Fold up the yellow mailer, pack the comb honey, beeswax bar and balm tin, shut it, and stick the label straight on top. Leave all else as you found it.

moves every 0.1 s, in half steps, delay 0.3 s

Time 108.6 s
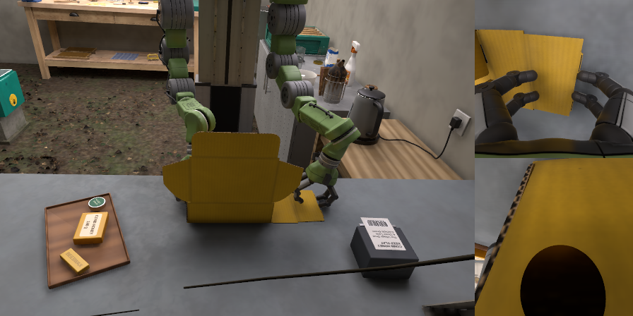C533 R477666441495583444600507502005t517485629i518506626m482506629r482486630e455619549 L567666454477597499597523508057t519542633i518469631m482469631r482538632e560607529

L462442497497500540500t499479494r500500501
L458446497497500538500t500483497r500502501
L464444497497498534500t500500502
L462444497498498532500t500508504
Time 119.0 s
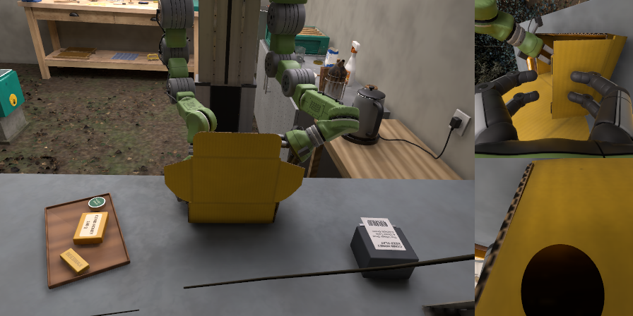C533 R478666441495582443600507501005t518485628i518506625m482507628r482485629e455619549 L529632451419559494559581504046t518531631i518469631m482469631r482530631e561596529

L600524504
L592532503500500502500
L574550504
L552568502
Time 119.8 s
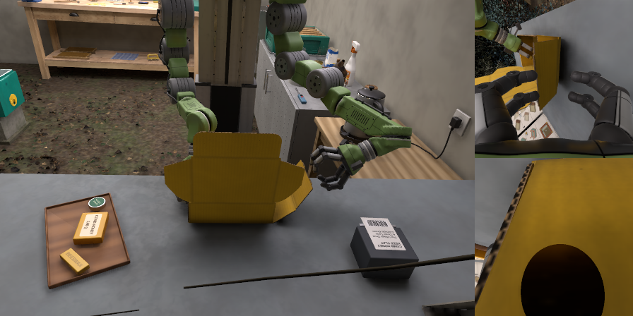C533 R478666441495582443600507501005t518485628i518506625m482507628r482485629e455619549 L569642455417555495555584503046t518531631i518469631m482469631r482531631e581593521

L444522494
L434508493e458530519
L434500493e460526519
L440498493e467520516
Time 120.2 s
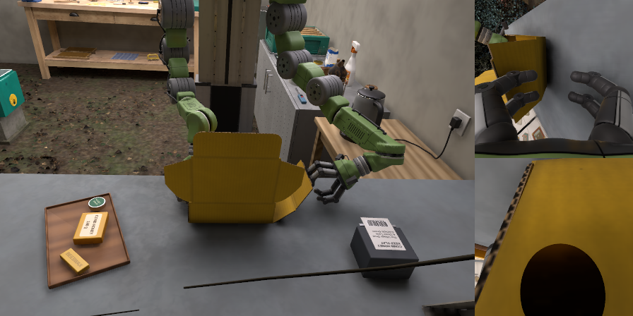C533 R478666441495582443600507501005t518485628i518506625m482507628r482485629e455619549 L568656455417555495555583503046t518531631i518469631m482469631r482531631e581599520

L448498494
L452496494
L454494495
L458490495500500500500
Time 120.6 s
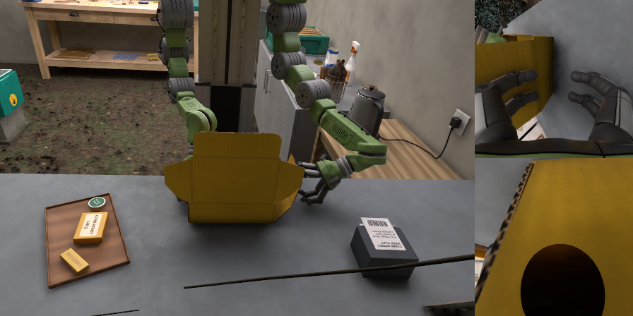C533 R478666441495582443600507501005t518485628i518506625m482507628r482485629e455618549 L555657454417556495556583503046t518531631i518469631m482469631r482531631e572604524

L460484495500500496500
L464480495501500492500
L462482495501500488500
L458488495501500484500
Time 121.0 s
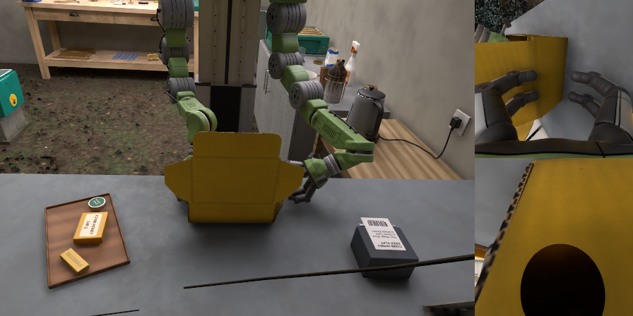C533 R478666441495582443600507501005t518485628i518506625m482507628r482485629e455618549 L545655453417556494556583504046t518531631i518469631m482469631r482531631e567606526

L458498495504500476500
L460510495502500468500
L469520490499500466500i500497502m500497502
L479524484495500465500i500497502
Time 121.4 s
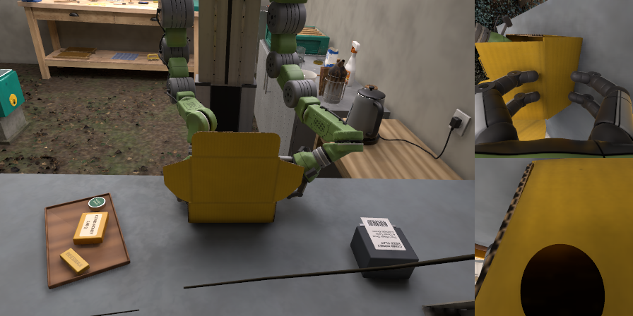C533 R478666441495582443600507501005t518485628i518506625m482506628r482485629e455618549 L538651453423563494563578504043t518531631i518471629m482471629r482531631e562606529

L489528481488498467500
L495528482482496469500
L497526484478496470500m500501499
L497524486478496472500i500501501
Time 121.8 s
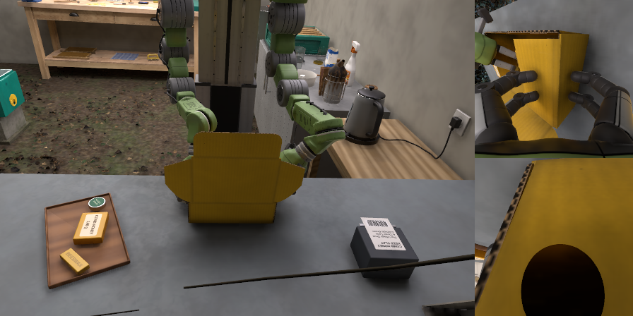C533 R478666441495582443600507501005t518485628i518506625m482507628r482485629e455618549 L532654451439579493579561503046t518531631i518468630m482469631r482531631e556607530

L497520490482496479500i500502501
L499516492485496485500i500503500
hold
Li500503499
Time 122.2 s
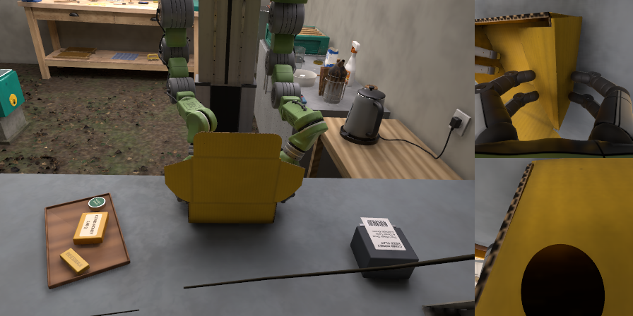C533 R478666441495582443600507501005t518485628i518506625m482507628r482485629e455618549 L532659448458588480590543498048t518531631i518466631m482469630r482531631e551612536

Li500504499
hold
L500504496498500498500
L502504496496500496500t500500499i500505499
L502506496494500496500
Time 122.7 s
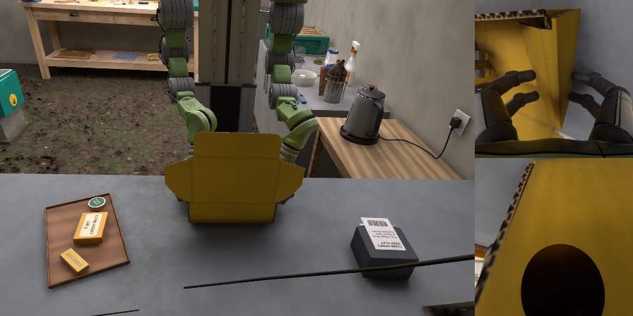C533 R478666441495582443600507501005t518485628i518506625m482507628r482485629e455618549 L532660447464589474593537497048t518531631i518467631m482469630r482531631e550614539

L504508496490498493500i500505499
L508510495487496489500
L510512495483494487500
L510512495483494487500
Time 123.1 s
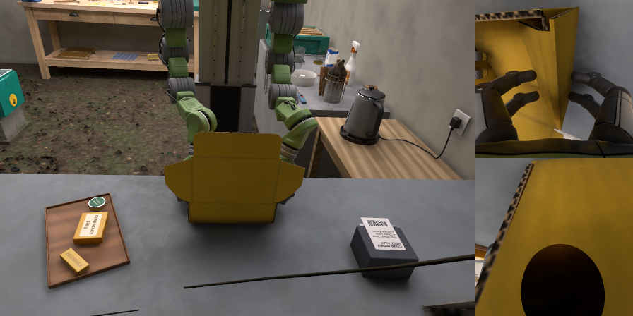C533 R478666441495582443600507501005t518485628i518506625m482507628r482485629e455618549 L532661447466589471594535496047t518531630i518468631m482469630r482531631e549615540

L508512495483496487500
L508512495483496487500
L506514496485494487500
L504516496489494487500
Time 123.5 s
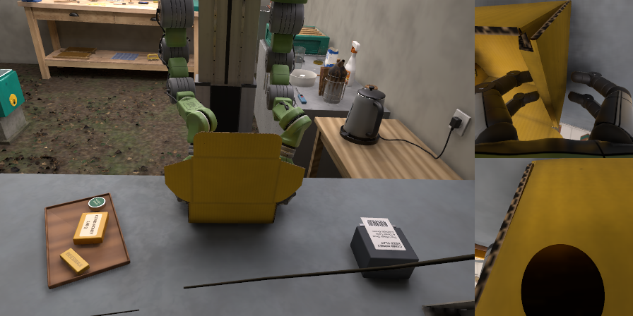C533 R478666441495582443600507501005t518485628i518506625m482507628r482485629e455618549 L534662446473588462596527496045t518531630i518469630m482469630r482531631e548618546

L502518496491494489500
L502518498493494489500i500502500
L500516498495496492500
L500512498495496492500
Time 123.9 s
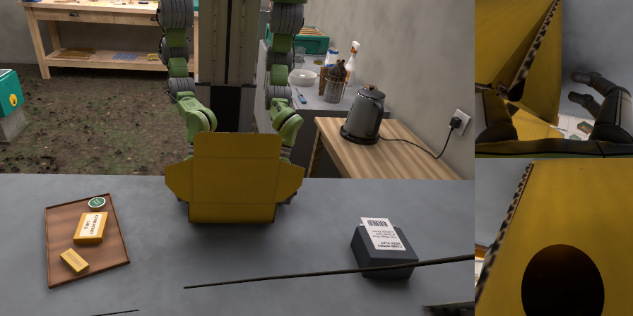C533 R478666441495582443600507501005t518485628i518506625m482507628r482485629e455618548 L536664445483586451598518497045t518531630i518470630m482469630r482531631e547621552

L500512498t500500501i500501500
L500514498498498496500
Li500501500
L498514498498498496500
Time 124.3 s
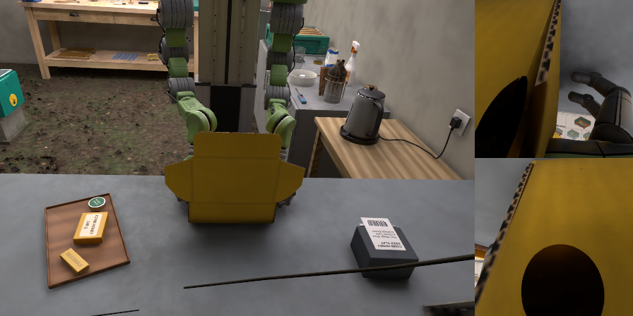C533 R478666441495582443600507501005t518485628i518506625m482507628r482485629e455618548 L536666445490584447599511500045t518531630i518470630m482469630r482531631e547623554

hold
hold
hold
hold
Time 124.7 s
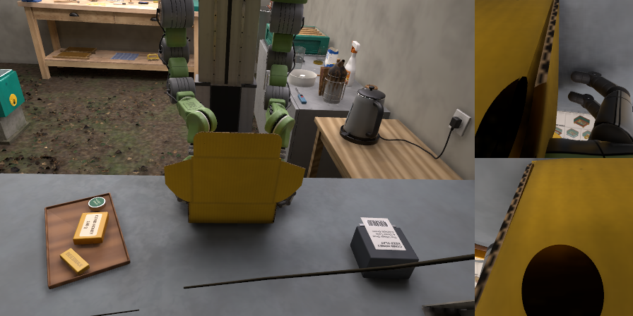C533 R478666441495582443600507501005t518485628i518506625m482507628r482485629e455618548 L536666445493584446600509500046t518531631i518469630m482469630r482531631e546623554

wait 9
Li500501501
hold
Lm500501501r500498500
L498512498498498500500t500494500i500499500m500507501r500492500
L498510498t500489500m500512501r500488500
L498506498498500502500t500488500m500512500r500488500
L498502498498502504500t500491500m500503500r500487500
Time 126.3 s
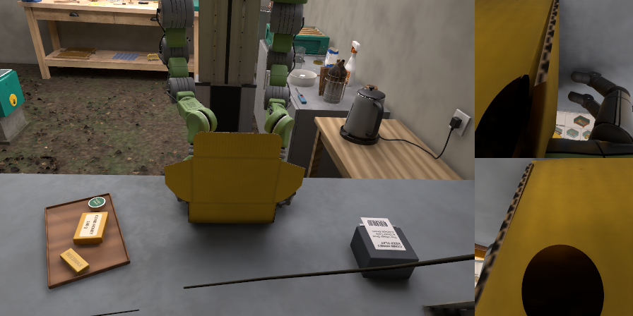C533 R478666441495582443600507501005t518485628i518506625m482507628r482485629e455618548 L536666445493584446600509500047t518531631i518468631m482469630r482531631e546623554

L500500498t500494500m500499499r500494500
L500498498498500502500t500495499m500498498r500494499
Lt500495499r500499499
Lt500505499i500506499m500508497r500494497
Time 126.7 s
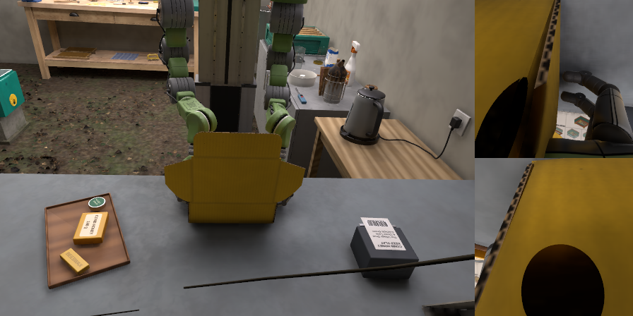C533 R478666441495582443600507501005t518485628i518506625m482507628r482485629e455618548 L536666445491584446599511499035t518518631i518468631m482477632r482517631e547623554

Lt500501496i500515495m500517493r500487492
Lt500494494i500523490m500524488r500480487
Lt500491494i500521490m500523487r500478485
Lt500494497i500518491
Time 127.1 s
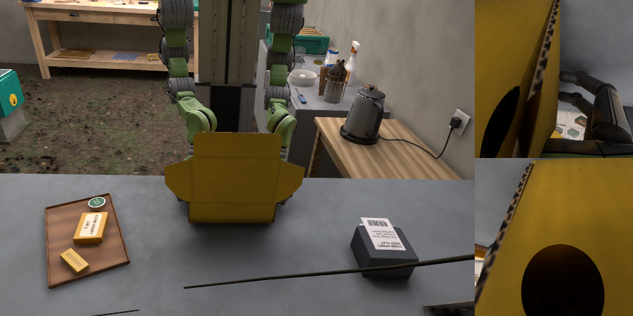C533 R478666441495582443600507501005t518485628i518506625m482507628r482485629e455618549 L536666445490583446599512499031t518515631i518468631m482475631r482514631e547623555

Li500511495m500517490r500479486
Lt500493499i500508498m500516493r500478487
hold
Lt500494498m500517491r500477486
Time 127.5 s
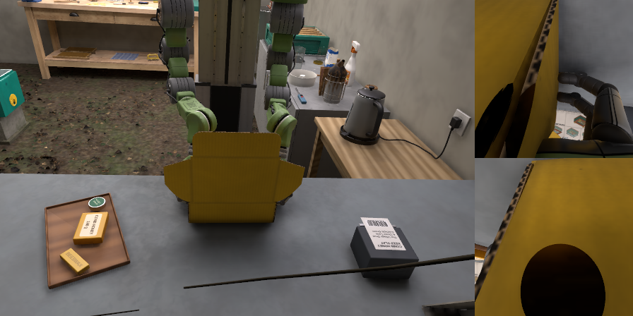C533 R478666441495582443600507501005t518485628i518506625m482507628r482485629e455618549 L537666445490583446599511500008t518511625i518486624m482488626r482510629e547623555

Li500506497m500516490r500479486
Lt500496498i500504498m500514492r500480487
L494504496t500497498i500503499m500512493r500482488
L494506496500500498500t500498498i500501499m500511493r500483489
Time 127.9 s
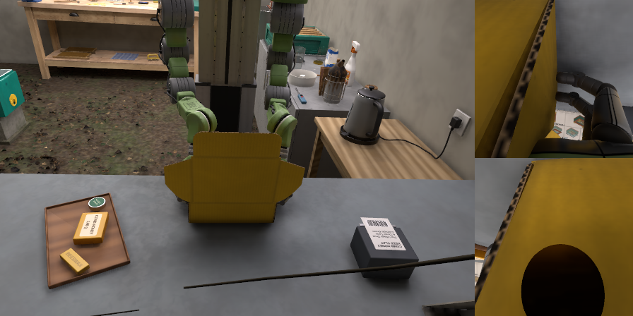C533 R478666441495582443600507501005t518485628i518506625m482507628r482485629e455618549 L537666445491583446599511500006t518509627i518487626m482488628r482510630e547623555

L492510495t500499499m500510494r500484490
L492512495500498496500i500501500
L492516495500496494500
L494520496501496492500m500511494
L494522498503494490500t500498499i500502499m500512493r500483490
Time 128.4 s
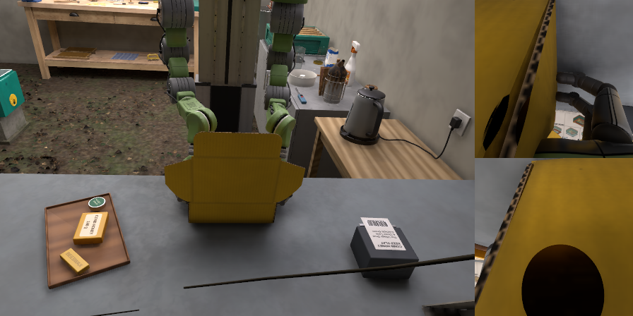C533 R478666441495582443600507501005t518485628i518506625m482507628r482485629e455618549 L537666445492583445600510501007t518510626i518487626m482488628r482510630e547623555

L492526495503492488500m500511495r500484491
L492530495501490486500t500499500
L492532495501490486500
L490534495501488484500
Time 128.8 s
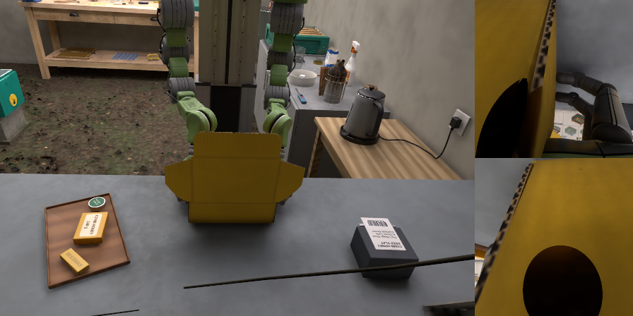C533 R478666441495582443600507501005t518485628i518506625m482507628r482485629e455618548 L537666445497584445600505503007t518509626i518486626m482487628r482509630e546623554

L490536495499486484500r500486491
L490538495499486484500m500512495
Li500503499r500487492
Li500502499m500511495
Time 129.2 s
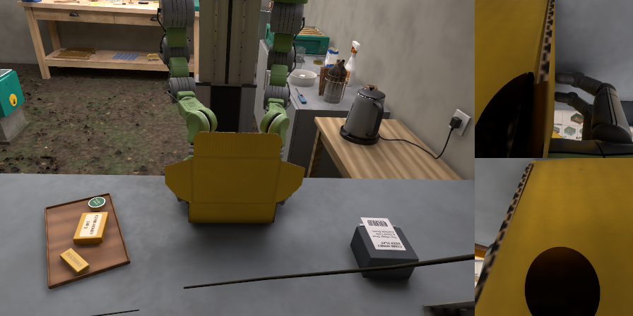C533 R478666441495582443600507501005t518485628i518506625m482506628r482485629e455618548 L538666445501584446600501504007t518508626i518485626m482486628r482507630e546622553

hold
hold
Lm500510496
hold
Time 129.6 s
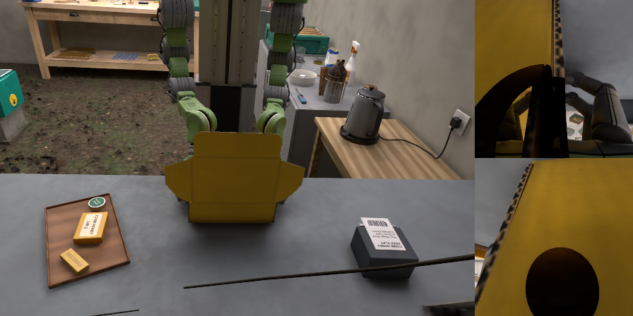C533 R478666441495582443600507501005t518485628i518506625m482507628r482485629e455618548 L538666445505585448600498506007t518509626i518486626m482487628r482508630e545622552

hold
L492536495t500501500m500508497r500490494
L492532495t500501500i500501500m500503499r500496498
L492526495i500499500m500499500r500500501
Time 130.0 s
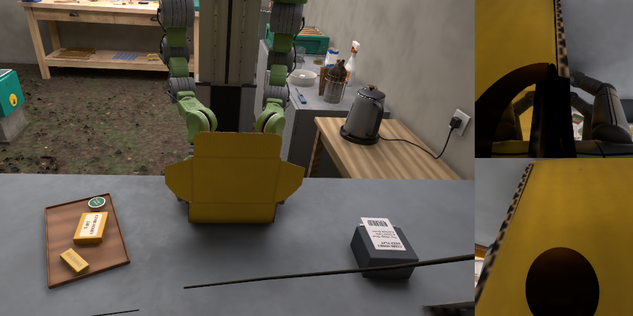C533 R478666441495582443600507501005t518485628i518506625m482507628r482485629e455618548 L538666445506585448600497507007t518509626i518486626m482487628r482508630e545622552

L492520495t500501500i500498500r500501500
L492512495t500502500i500497500m500498500r500501500
L492504495t500502500i500497500m500497500r500502499
L494494498496494496500t500507501i500494501m500494501r500507500
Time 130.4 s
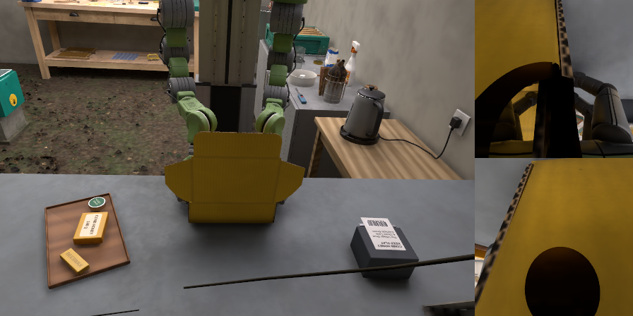C533 R478666441495582443600507501005t518485628i518506625m482507628r482485629e455618548 L537666445506585448600497507008t518510626i518486626m482487628r482509630e545622552

L496480500498492498500t500513503i500487503m500488502r500517499
L498462504500490502500t500517502i500484509m500485503r500524498
L501448508503486508500t500512502i500488507m500489502r500515500
L503440510507484513500i500495502r500506501
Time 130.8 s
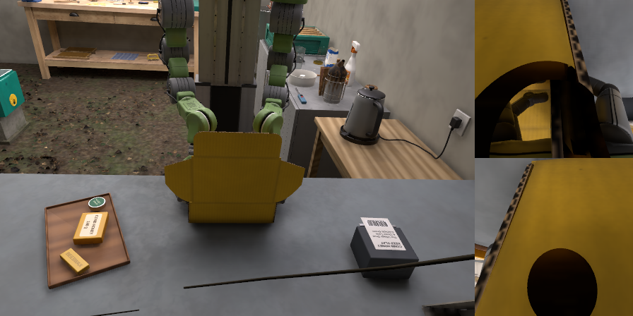C533 R478666441495582443600507501005t518485628i518506625m482507628r482486629e455618549 L537665445508585448599496509016t518513627i518482626m482483628r482513631e544622552

L505436510509484515500t500502501i500500497r500499501
L509438509511482515500t500501501i500502497
L520446503513480517500
L538456497514478521500
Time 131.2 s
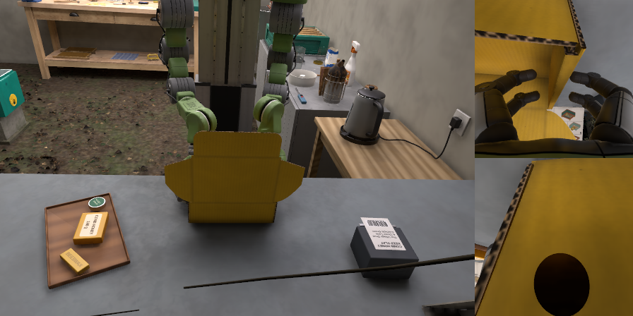C533 R478666441495582443600507501005t518485628i518506625m482507628r482486629e455618549 L537655447509586450598501518047t518530630i518467634m482470631r482532630e544619551

L557470492514476523500
L573484489514474523500
L585494488514474523500
L589498487516474521500
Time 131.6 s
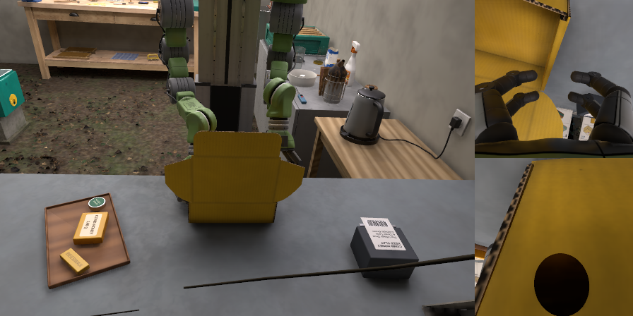C533 R478666441495582443600507501005t518485628i518506625m482507628r482485629e455618549 L541643449504591458594511533046t518531631i518469631m482469631r482531631e545613546

L588500483516476521500
L579500466514476521500e542470445
L566500447512476521500e543464433
L548496427511478517500e540454419
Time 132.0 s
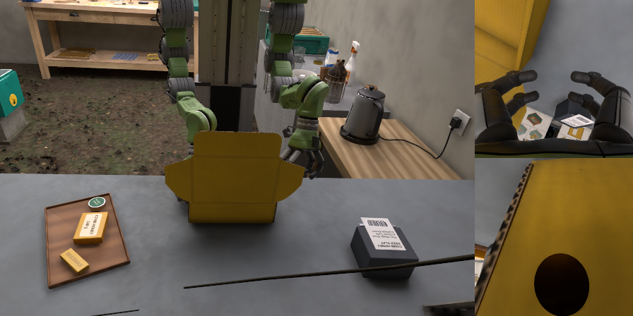C533 R478666441495582443600507501005t518485628i518506625m482507628r482485629e455618549 L556641448496594467584521549046t518531631i518469631m482469631r482531631e552607539

Re498506504 L527494414509482515500e533446412
Re498504504 L492494417505488510500e514454423
L461494431504492506500
L435498463
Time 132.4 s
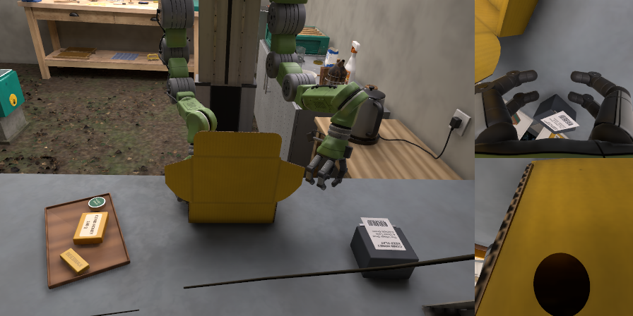C533 R478666441495582443600507501005t518485628i518506625m482507628r482485629e455619549 L571641440486596475570528565046t518531631i518469631m482469631r482531631e561598524

Re498514502 L426500494e480500498
Re498512502 L438502525e467528534
L458502545
L476506556
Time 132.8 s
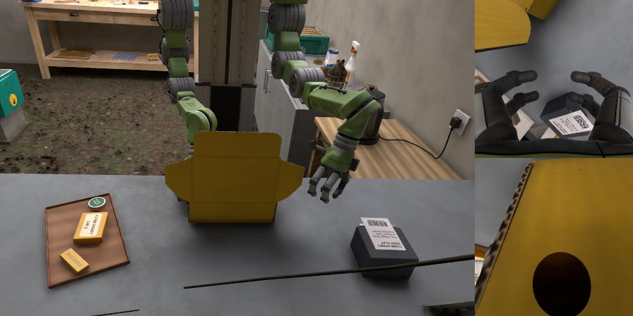C533 R478666441495582443600507501005t518485628i518506625m482507628r482485629e455618549 L567639424480596479562529573046t518531631i518469631m482469631r482531631e562590511

L483510559500500500500
L480514557
L472516550502498498500
L461516543504496498500i500501499
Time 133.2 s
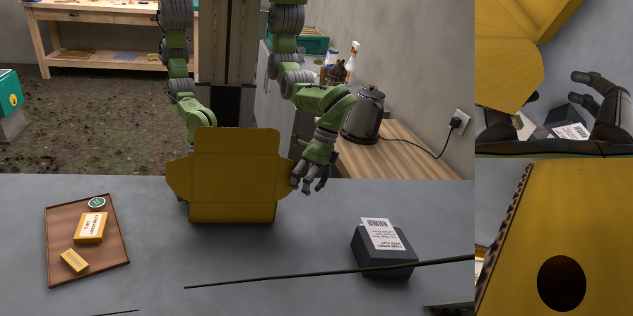C533 R478666441495582443600507501005t518485628i518506625m482507628r482485629e455619549 L557639433481596478562529572046t518531631i518469631m482469631r482531631e557596520

L451516536504494498500
L446514524504488498500
L441512514506480496500
L444508502506474496500
